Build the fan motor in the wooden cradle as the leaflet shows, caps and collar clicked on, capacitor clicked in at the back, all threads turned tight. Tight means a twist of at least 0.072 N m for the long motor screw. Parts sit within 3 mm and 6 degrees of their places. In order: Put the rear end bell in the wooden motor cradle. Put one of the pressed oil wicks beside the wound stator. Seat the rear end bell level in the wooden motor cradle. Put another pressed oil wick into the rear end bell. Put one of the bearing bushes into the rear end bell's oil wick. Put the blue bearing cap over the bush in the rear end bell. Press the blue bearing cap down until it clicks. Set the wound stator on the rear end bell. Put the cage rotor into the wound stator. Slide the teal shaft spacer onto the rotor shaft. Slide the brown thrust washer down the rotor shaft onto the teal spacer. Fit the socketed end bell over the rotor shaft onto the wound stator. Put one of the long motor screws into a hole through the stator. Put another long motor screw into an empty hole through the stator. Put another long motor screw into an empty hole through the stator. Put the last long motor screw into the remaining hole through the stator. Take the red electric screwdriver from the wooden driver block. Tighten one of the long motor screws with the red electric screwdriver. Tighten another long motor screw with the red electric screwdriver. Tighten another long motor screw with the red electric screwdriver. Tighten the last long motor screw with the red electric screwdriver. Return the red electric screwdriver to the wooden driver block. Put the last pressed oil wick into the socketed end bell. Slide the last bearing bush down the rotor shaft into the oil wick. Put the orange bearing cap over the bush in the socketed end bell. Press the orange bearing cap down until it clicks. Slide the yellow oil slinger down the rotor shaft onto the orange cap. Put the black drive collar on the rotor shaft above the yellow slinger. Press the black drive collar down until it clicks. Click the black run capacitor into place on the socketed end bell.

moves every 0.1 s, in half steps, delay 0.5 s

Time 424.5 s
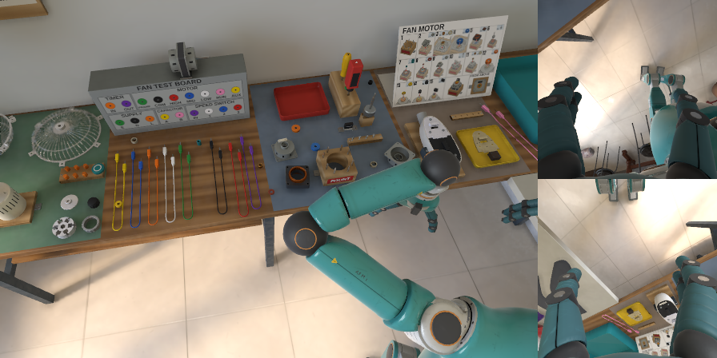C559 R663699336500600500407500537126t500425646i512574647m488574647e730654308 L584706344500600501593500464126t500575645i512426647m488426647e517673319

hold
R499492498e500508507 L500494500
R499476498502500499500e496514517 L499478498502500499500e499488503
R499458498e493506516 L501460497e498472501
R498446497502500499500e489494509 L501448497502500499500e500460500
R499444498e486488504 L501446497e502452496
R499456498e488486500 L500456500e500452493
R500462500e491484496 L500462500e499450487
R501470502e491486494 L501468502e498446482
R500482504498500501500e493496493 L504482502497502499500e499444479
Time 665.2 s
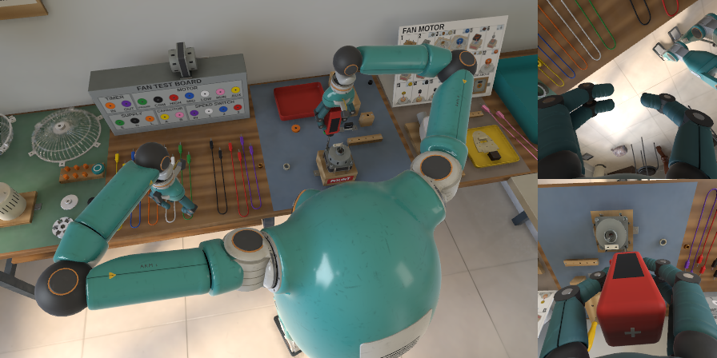C559 R546708426499600501402499481035t500474644i512526647m488527646e620660430 L433717356500600500591500458032t500525630i512476631m488476631e412652285

R501486441
R515496429
R525500445
R526502465
R516502483497500499500
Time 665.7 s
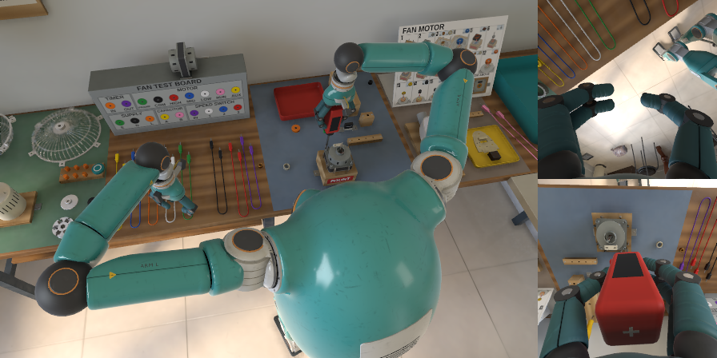C559 R545705423498600500403498478035t500474645i512526647m488527646e620659430 L434717356500600500591500458032t500525630i512476631m488476631e412652285

hold
hold
hold
R501500502
R501506502
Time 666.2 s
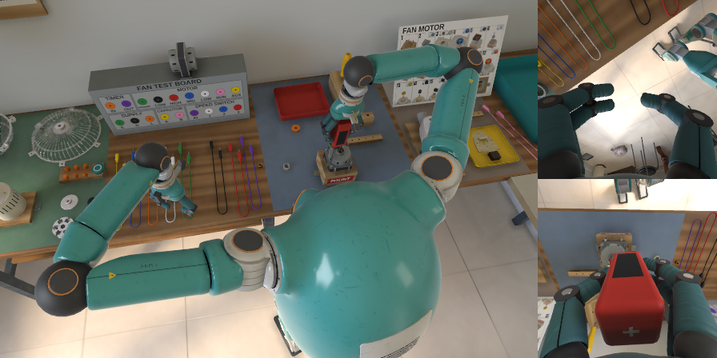C559 R550704410497600500403497477035t500474645i512526647m488527646e622657429 L434717356500600500591500458032t500525630i512476631m488476631e412652285

R501510502
R501512502
R500512500
R500512500
R500512500
R500514500
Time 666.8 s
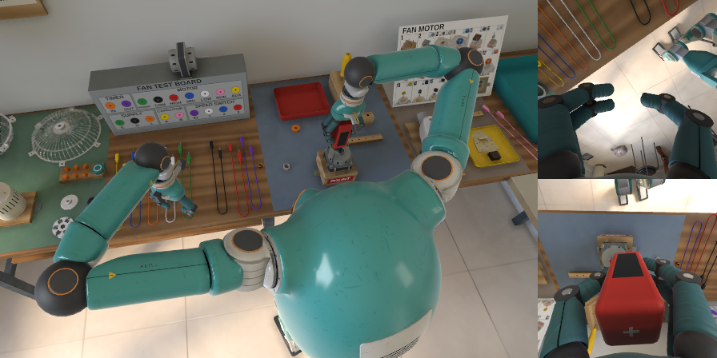C559 R550705410497600499403497477035t500474645i512526647m488527646e623658429 L433717356500600500591500458032t500525630i512476631m488476631e412652285

hold
hold
R500512500499502498500
R500510500
hold
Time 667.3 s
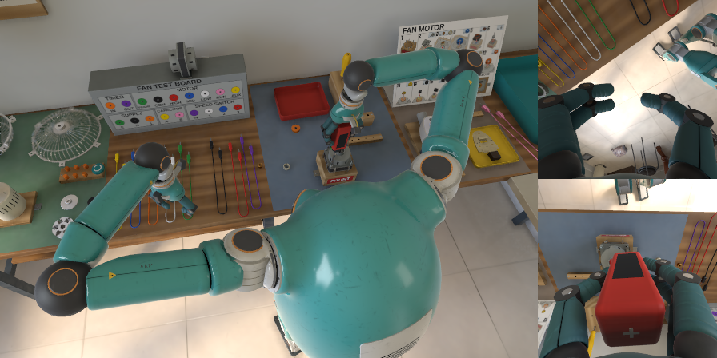C559 R550707410497600499403497478035t500474645i512526647m488527646e623659429 L433717356500600500591500458032t500525630i512476631m488476631e412652285

hold
R502510499
hold
hold
hold
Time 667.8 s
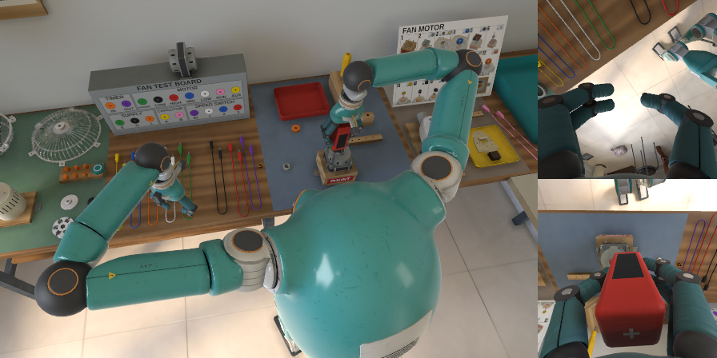C559 R550707410497600499402497478035t500474645i512526647m488526646e622659429 L433717356500600500591500458032t500525630i512476631m488476631e412653285

R500510500
R500512500
hold
hold
hold
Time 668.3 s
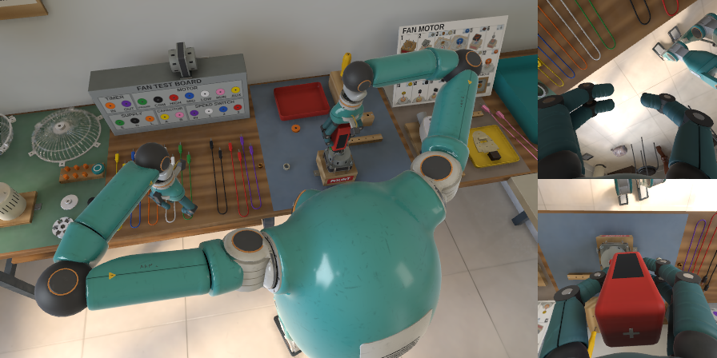C559 R550708410497600499402497478035t500474645i512526647m488526646e623659429 L433717356500600500591500458032t500525630i512476631m488476631e412653285

R503510501500502500500
hold
hold
R500510500
R500512500
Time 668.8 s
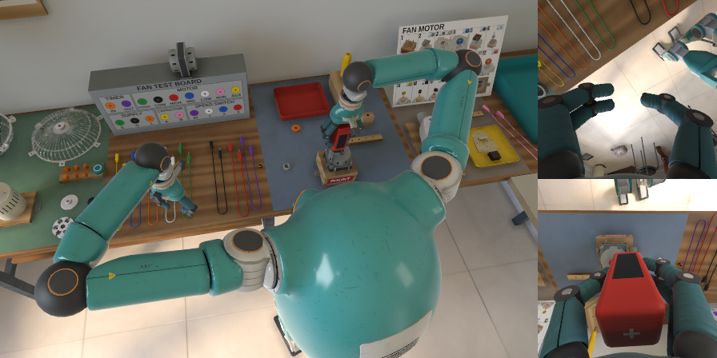C559 R550708410497600499402497478035t500474645i512526647m488526646e622659429 L433717356500600500591500458032t500525630i512476631m488476631e412652285

hold
hold
hold
hold
hold
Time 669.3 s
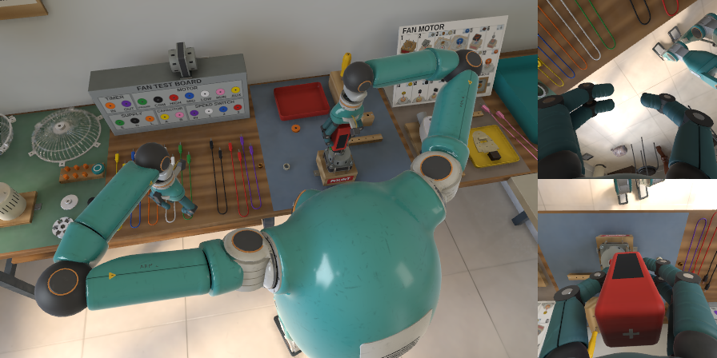C559 R550708410497600500402497479035t500474645i512526647m488526646e623659429 L434717356500600500591500458032t500525630i512476631m488476631e412652285

hold
hold
R500510500t500533486i500469487
hold
R502512499
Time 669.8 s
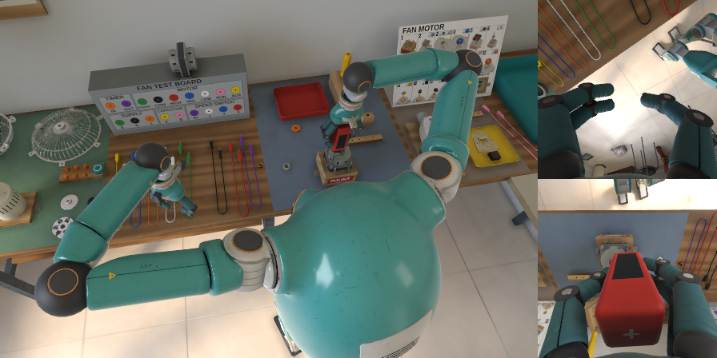C559 R550708410497600500402497479035t500474645i512526647m488526646e623659429 L433717356500600500591500458032t500525630i512476631m488476631e412652285

hold
R500510500500502500500
hold
R501498502500500500500
hold
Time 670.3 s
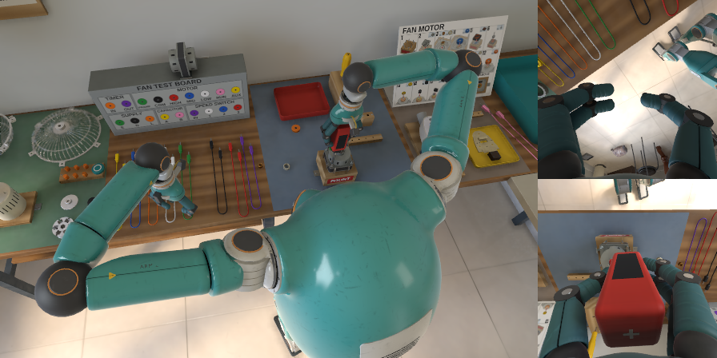C559 R550708410497600500402497479035t500474645i512526646m488526646e623660429 L434717356500600500591500458032t500525630i512476631m488476631e412652285

hold
R501500502
hold
R501500502498502501500
R501500502498496501500
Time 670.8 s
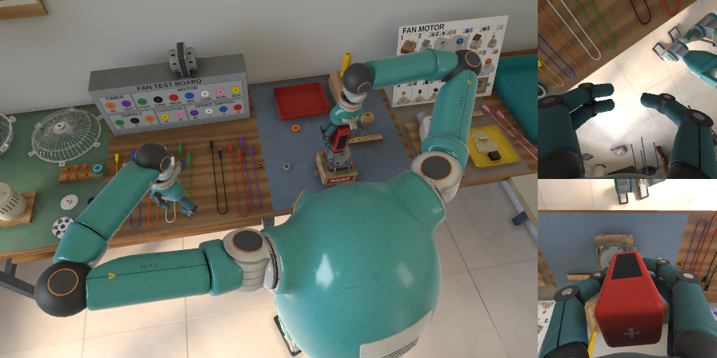C559 R550708410498600500402498478035t500474645i512526646m488527646e622659429 L433717356500600500591500458032t500525630i512476631m488476631e412653285

R500498500500494500500
R500490500500496500500
R505480497
R524472490
R545476486497500499500
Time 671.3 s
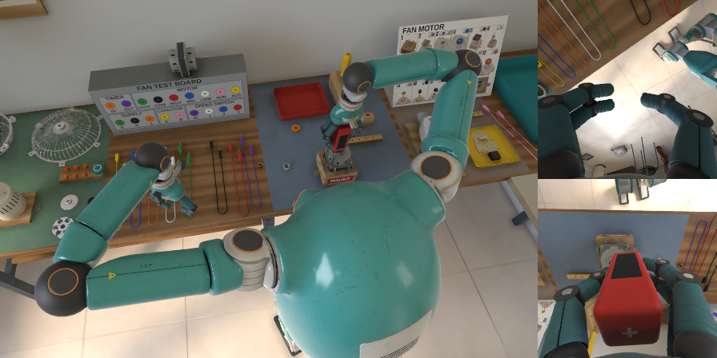C559 R550708410498600499403497477035t500474645i512526646m488527646e623660429 L433717356500600500591500458032t500525630i512476631m488476631e412652285

R566488499
R569498516
R552502524
R531504523
R511502514
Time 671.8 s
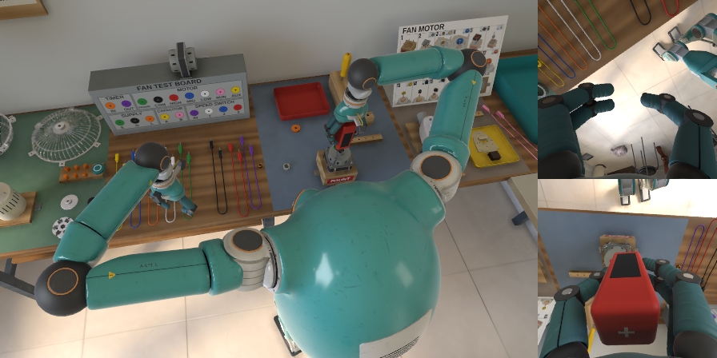C559 R553704409498600499403497474035t500473645i512526646m488526646e625658428 L433717356500600500591500458032t500525630i512476631m488476631e412652285

hold
hold
R500498500
R501500502
R502504503
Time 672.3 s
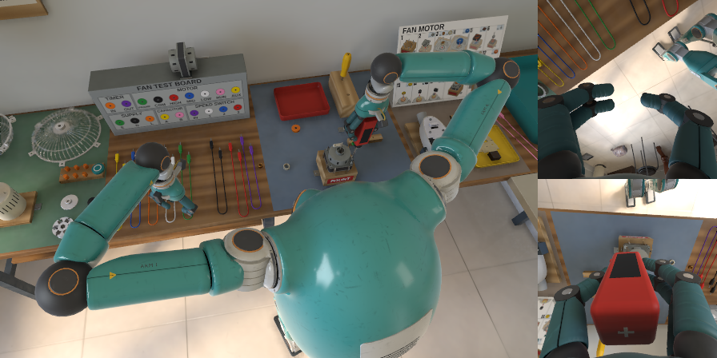C559 R567704413498600498403497474035t500473645i512525646m488526646e641657418 L434717356500600500591500458032t500525630i512476631m488476631e412652285

R502510503
R501512502500502500500
R500512500
R499512498
R499512498
R499514498
